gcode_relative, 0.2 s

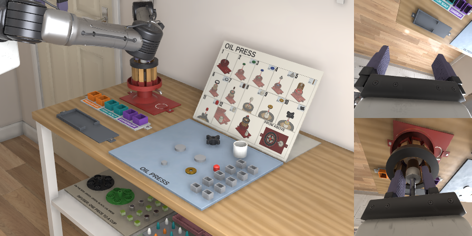R 639 -234 178, 1 0 -100, 2 -100 0, 38. L 378 -30 387, 0 0 -100, -12 -99 0, 94. Base. Camera -989 -1202 837, 80 41 -44, 46 -89 1

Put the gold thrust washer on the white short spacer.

T1 G91 G1 X0.0 Y0.0 Z4.4
